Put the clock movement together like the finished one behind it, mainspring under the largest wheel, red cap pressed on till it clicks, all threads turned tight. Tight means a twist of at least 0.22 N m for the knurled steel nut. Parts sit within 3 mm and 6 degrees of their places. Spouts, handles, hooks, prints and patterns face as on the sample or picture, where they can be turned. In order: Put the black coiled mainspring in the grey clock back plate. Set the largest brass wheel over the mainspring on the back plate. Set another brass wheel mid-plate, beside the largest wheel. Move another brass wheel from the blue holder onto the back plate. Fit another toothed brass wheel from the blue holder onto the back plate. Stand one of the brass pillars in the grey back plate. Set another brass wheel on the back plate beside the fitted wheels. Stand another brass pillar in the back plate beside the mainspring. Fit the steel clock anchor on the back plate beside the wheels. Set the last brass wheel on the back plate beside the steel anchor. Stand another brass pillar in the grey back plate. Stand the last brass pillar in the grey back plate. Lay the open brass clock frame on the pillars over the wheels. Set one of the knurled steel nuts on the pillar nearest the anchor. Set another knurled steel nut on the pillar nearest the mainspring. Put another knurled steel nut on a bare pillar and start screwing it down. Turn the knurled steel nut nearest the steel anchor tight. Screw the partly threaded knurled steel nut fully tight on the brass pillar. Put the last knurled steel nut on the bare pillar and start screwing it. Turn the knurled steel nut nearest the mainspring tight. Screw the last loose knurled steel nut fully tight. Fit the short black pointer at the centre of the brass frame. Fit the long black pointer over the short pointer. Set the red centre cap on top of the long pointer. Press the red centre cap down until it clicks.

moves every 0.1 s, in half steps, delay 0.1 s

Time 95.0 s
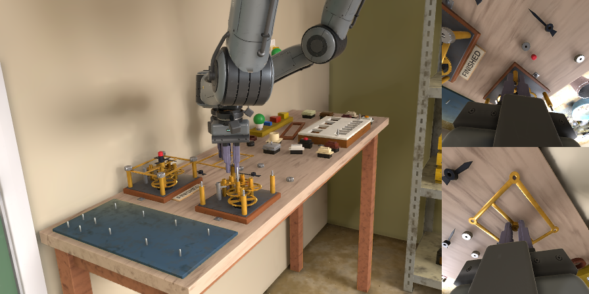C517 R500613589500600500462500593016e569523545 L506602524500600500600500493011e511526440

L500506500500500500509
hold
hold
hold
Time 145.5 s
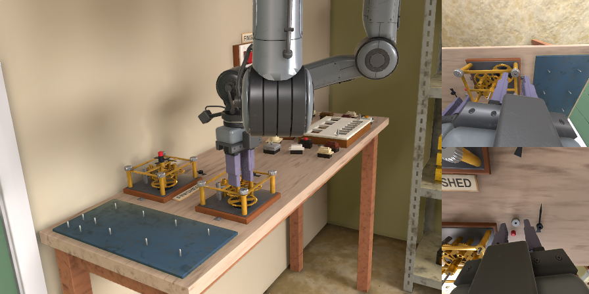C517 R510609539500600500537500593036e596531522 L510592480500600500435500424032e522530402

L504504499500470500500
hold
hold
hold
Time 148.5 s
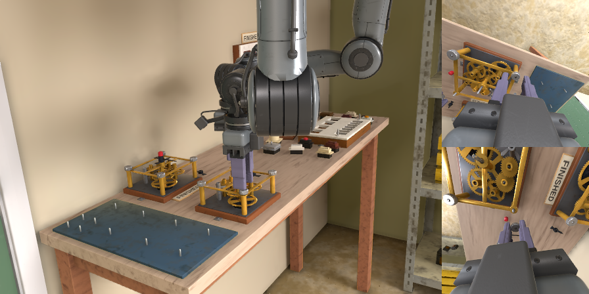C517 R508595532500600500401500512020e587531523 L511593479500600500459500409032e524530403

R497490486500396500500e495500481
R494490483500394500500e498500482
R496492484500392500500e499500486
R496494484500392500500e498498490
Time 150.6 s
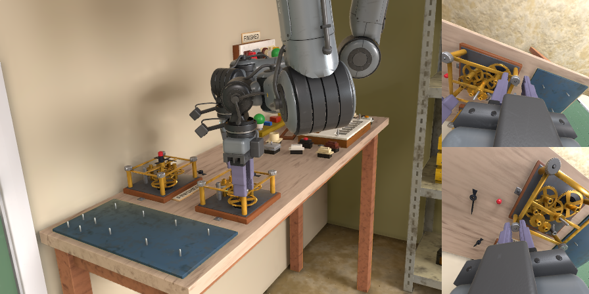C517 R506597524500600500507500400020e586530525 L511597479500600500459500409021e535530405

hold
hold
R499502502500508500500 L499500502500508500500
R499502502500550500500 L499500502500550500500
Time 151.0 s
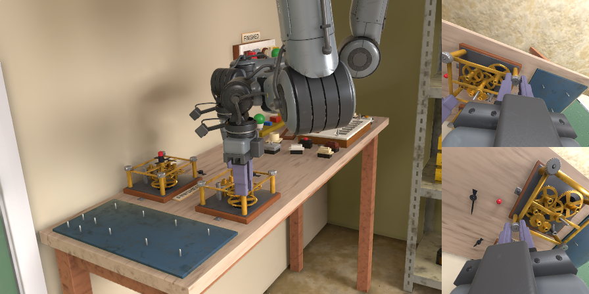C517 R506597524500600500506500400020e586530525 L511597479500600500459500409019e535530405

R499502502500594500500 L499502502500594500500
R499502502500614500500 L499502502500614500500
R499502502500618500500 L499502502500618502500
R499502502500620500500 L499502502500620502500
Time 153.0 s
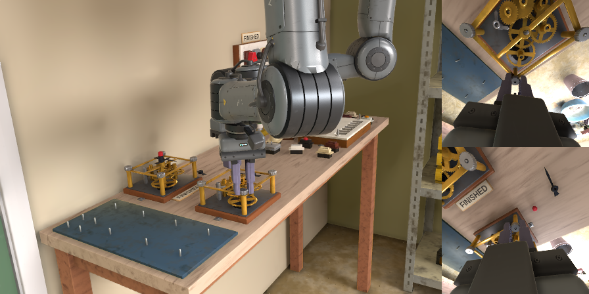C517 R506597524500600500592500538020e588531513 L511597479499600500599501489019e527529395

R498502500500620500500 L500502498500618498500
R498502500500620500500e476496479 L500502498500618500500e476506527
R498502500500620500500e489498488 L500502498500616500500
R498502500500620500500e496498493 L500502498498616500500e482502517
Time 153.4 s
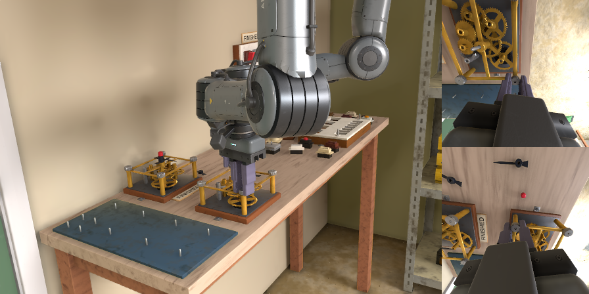C517 R506597524500600500588500452020e583530510 L511597479500600501554500416019e522530400

R498502500500620500500e499500496 L498502499498618500500e497500505
R498502500500618500500e500500498 L498502500498618500500e504502501
R498502500500620500500e499500496 L498502500500618500500e500502502
R498502500500620500500e499500494 L498502500500616500500e499502502
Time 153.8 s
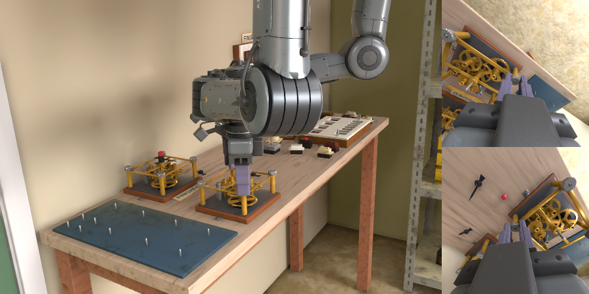C517 R506597524500600500517500401020e583530510 L511597479500600500467500406019e522530401

R498502500500612500500e501500496 L498502500500608500500e500500500
R498502500500570500500 L498502500500568502500
R498502500500526500500
hold
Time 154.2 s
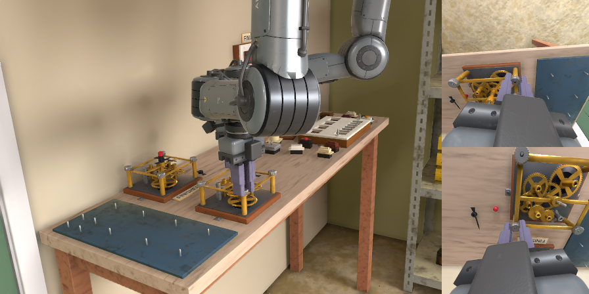C517 R506597524500600500465500406020e583530509 L511597479500600500424500435019e521530401

L498502500500498500500
hold
hold
R498502500500500500510 L498502500500498500510
R498502500500500500509 L498502500500498500509
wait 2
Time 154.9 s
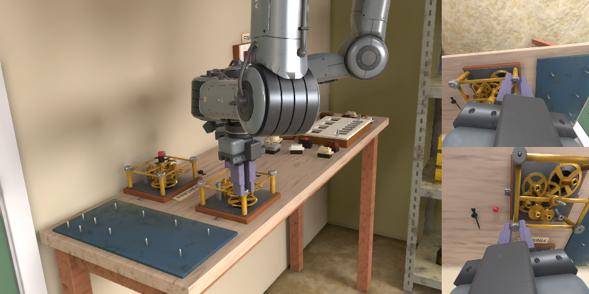C517 R506597524500600500464500407020e583530509 L511597479500600500424500435019e521530401

L499500502
hold
R502500500500492500500 L500500502500490500500
R502500500500450500500 L500500500500450500500
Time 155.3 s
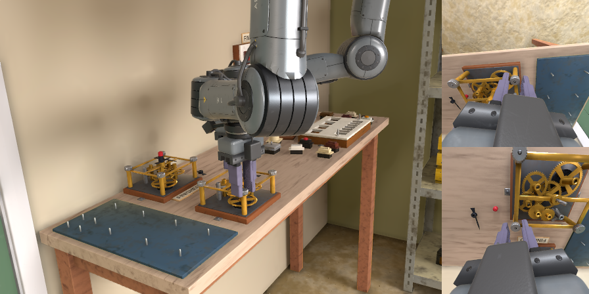C517 R505597524500600500465500406029e583530509 L511597479500600500425500434028e521530401

R500500500500406500500 L500498500500406500500
R502500500500386500500 L504500499500386500500
R502498500498382500500 L502500501500382500500
R500498500498382500500 L498500500500382500500
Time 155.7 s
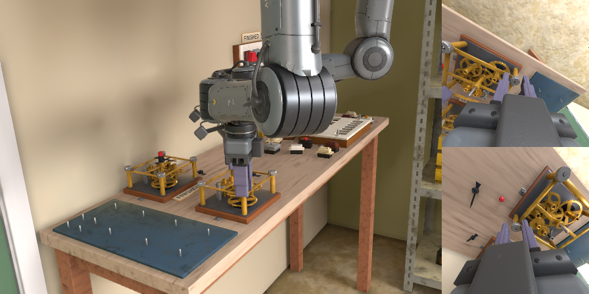C517 R506597524500600500544500410029e589531514 L511597479500600500496500400028e527529397

R498500500500384500500 L498498500500382500500
R500500500500384500500 L500498500500384502500
R500500500498384500500 L500500500500384502500
R500500500498384500500 L500500498500384500500
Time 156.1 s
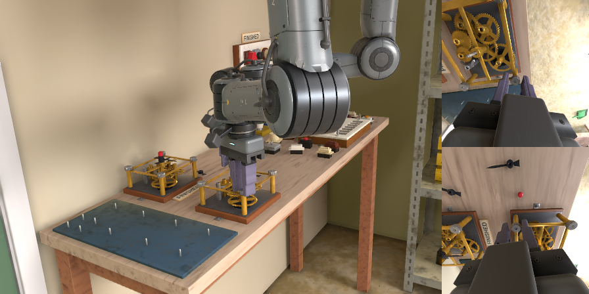C517 R506597524500600500598500478029e593531517 L511597479500600500576500434028e529528393

R500500498500384500500 L500500500500382500500
R500500500500382500500 L500500502500382500500
R500500500498382500500 L498500500500384500500
R500500500498384500500 L500500500500384500500
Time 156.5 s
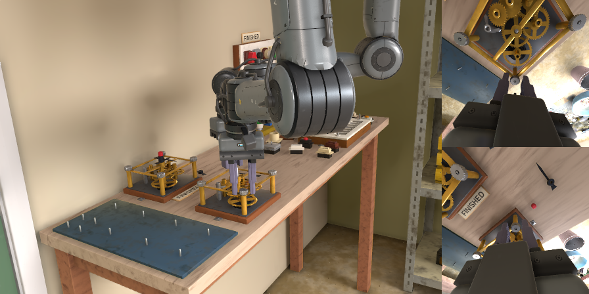C517 R506597524500600500584500554029e595531518 L511597479500600500600500507028e531528392

R500500500500384500500 L500502500500382500500
R498500500500382500500 L498500500500382500500
R498500500500382500500 L498500500500384500500
R500500500500384500500 L500500500500384500500
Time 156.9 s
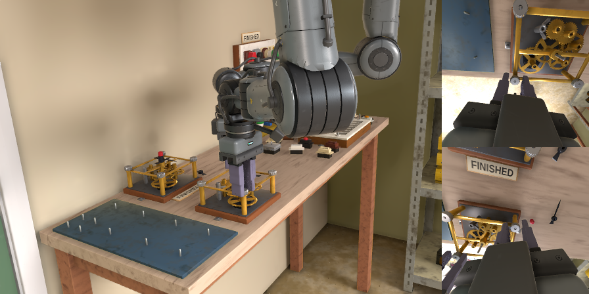C517 R505597524500600500500500600029e594531519 L511597479501600500547500588028e532528394

R502500500500384500500 L500500500498382500500
R500500500500384500500e475500514 L500500500498382500500
R498500500500382500500 L500500500500384500500
R498500500500382498500 L498500500500384500500e510506533
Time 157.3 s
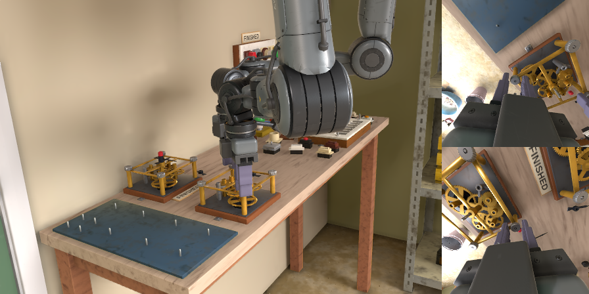C517 R506597524499600501430499571029e592531522 L511597479500600500471500596028e532529397

R501500498500382498500 L500500500500382500500
R500500500500384500500 L500500500498382500500e510504531
R500500502500384500500e483496516 L500502500498384500500e499502513
R500500500500384498500e497500495 L500502500500384500500e496502501
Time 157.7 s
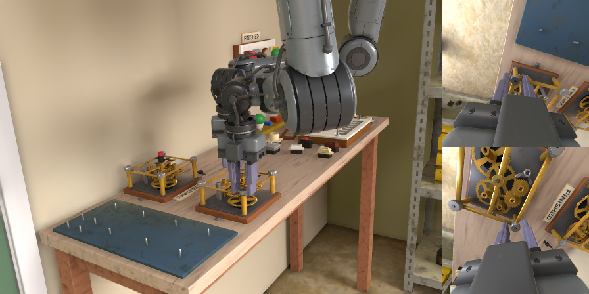C517 R506597525499600501401499489029e585530528 L511597479500600500407500537028e535530404

R501502496500382498500e500502490 L501500496500382500500e496502499
R500500500500382500500e498500500 L500500498500382500500e498500500
R499500502500382500500e500498502 L499500502500384500500e501500506
R500500500500382500500e502500500 L500500502500382500500e510500516
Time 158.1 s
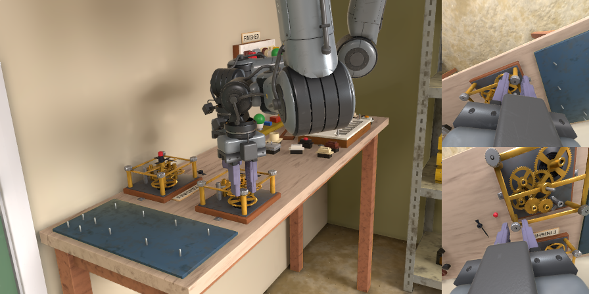C517 R505597525500600500456500410029e584530528 L511597479500600500419500442028e535530404

R501500498500392500472e500498502 L500500500500390500472e514500521
R500500500500432500500 L500500500500432500500
R499500502500476500500
R500500500
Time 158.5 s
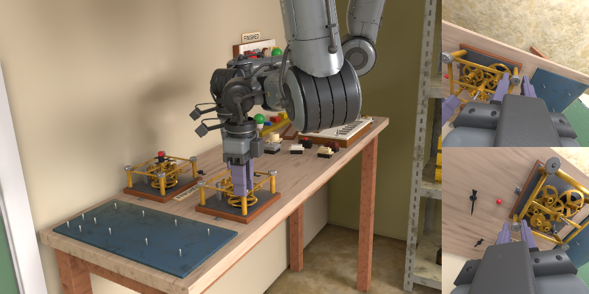C517 R506597524500600500508500400020e584530528 L511597479500600500459500409020e538530407

L502502500500500500500
hold
R500500502500508500500 L500502500500508500500
R500500502500550500500 L500502500500550500500
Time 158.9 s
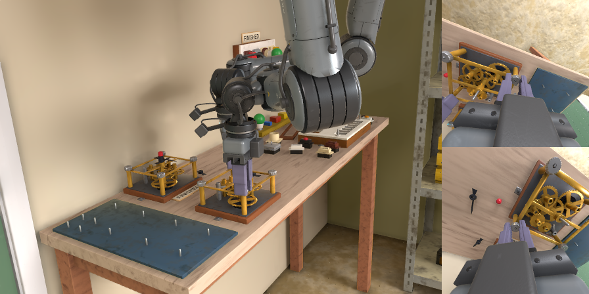C517 R506597524500600500505500400019e584530528 L511597479500600500458500409019e538530407

R500500502500594500500 L500502500500596500500
R500500500500614500500 L500502500500616500500
R500500500500618500500 L500502500500620500500
R500500500500620500500 L500502500500620500500
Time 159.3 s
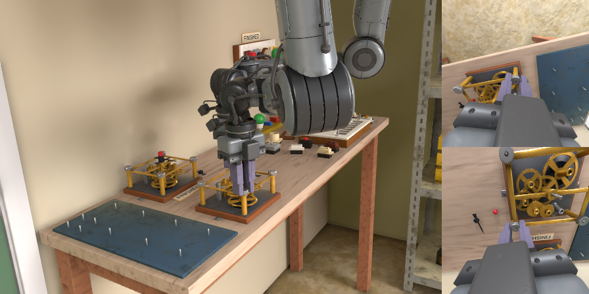C517 R506597524500600500441500419019e588531524 L511597479500600500410500456019e534530402

R500500500500620500500 L500502500500620500500
R500500500500618500500 L500502500500620500500
R500500500500618500500 L500502500500622502500
R500500500500618500500 L500502500500622502500
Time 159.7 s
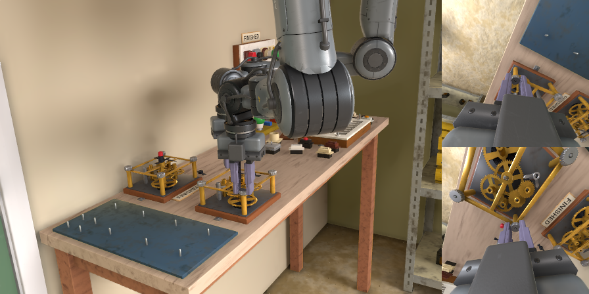C517 R506597524500600500400500496019e593531520 L511597479500600500409500542019e532529396

R498500500500618500500 L500502500500620502500
R498500500500616500500 L500502500500620502500
R498500500500616500500 L498502500500620502500
R498500500500616500500 L498502500500620500500
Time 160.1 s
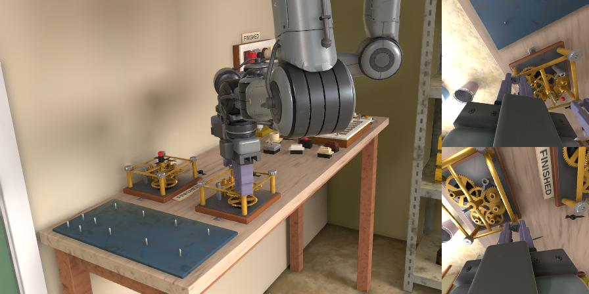C517 R506597524500600500434500575019e595531518 L511597479500600500477500597019e531528393

R498500500500618500500 L498502500500620500500
R498500500500618500500 L498502500500620500500
R498500500500616500500 L498502500500620500500
R498500500500616500500 L498502500500620500500
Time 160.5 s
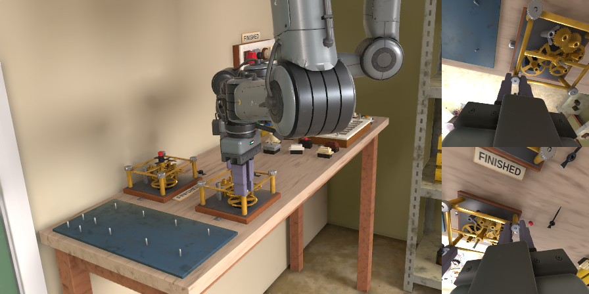C517 R506597524500600500529500596019e594531516 L511597479500600500570500572019e531528393

R499500502500618500500e477500489 L499502502500620500500
R499500502500618500500 L500502502500622500500e482506517
R499500502500616500500 L500502502500622500500
R499500502500618500500 L500502502500620500500
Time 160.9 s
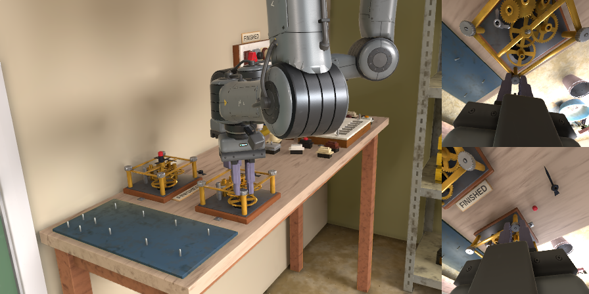C517 R506597524500600500593500538019e590531514 L511597479500600500600500490019e528529396

R499500502500618500500 L500502502502620500500
R499500502500616500500 L500502502500620500500
R499500502500618500500e478496485 L500502502500620500500
R499500502500618500500e491498496 L500502500500620500500e472502513
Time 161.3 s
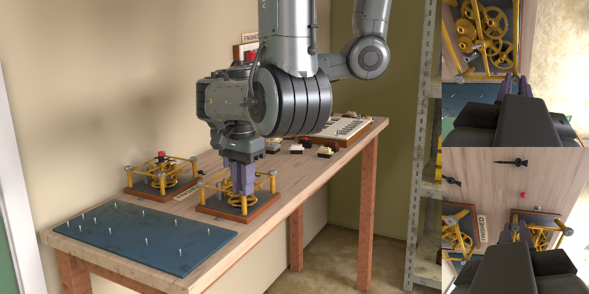C517 R506597524500600500592500461019e584530510 L511597479500600500564500423019e525530399

R500500502500616500500e496500501 L500502500500620500500e484500502
R500500502500616500500e499500504 L502502500500620500500e493500498
R500500502500618500500e499500502 L502502500500620500500e493500498
R500500502500618500500e498500500 L502502500500620500500e493498498
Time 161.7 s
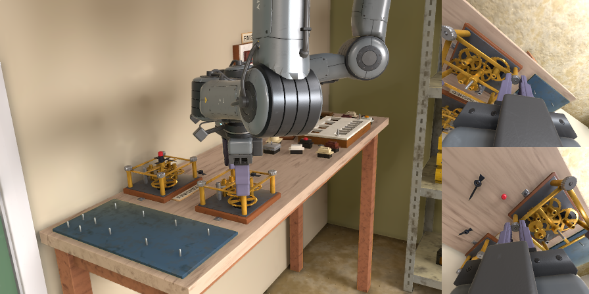C517 R506597524500600500528500404019e583530509 L511597479500600500480500402019e522530401

R500500502500610500500e500500502 L502502500500612500500e497500497
R500500502500568500500 L502502500500570500500
R500500500500524500500 L502502500500526500500
hold
